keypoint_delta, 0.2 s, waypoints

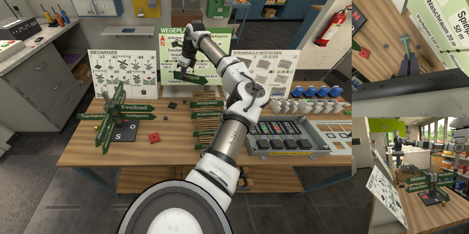R 32 421 648, -20 97 10, 43 -1 90, 3. Base. Camera 1463, 0 76 65, 100 0 0

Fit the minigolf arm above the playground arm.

R447475497509502516513502502 B500500500
